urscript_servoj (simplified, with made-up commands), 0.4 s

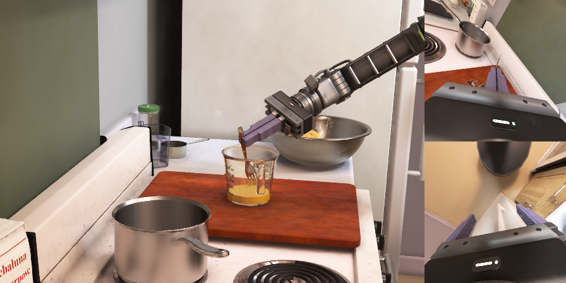R joints -69 6 -59 105 -15 76 14, 433 -197 1068, 0 0 -100, 0 100 0, 110. L joints 24 -3 -18 115 -114 42 -40, 359 730 1100, 17 91 -38, 94 -3 35, 2. Torso joints 530. Camera -717 1766 1481, 73 -64 -25, -65 -76 2
right: servoj([-1.2072, 0.0982, -1.0332, 1.8305, -0.2677, 1.3316, 0.2464])
right: rq_move(0)
left: servoj([0.4173, -0.0515, -0.3166, 2.0113, -1.9837, 0.7402, -0.6987])
left: rq_move(250)
set_torso([0.530])

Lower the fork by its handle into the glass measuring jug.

left: servoj([0.4213, -0.0271, -0.3235, 2.0375, -2.0311, 0.7392, -0.6233])
left: rq_move(255)
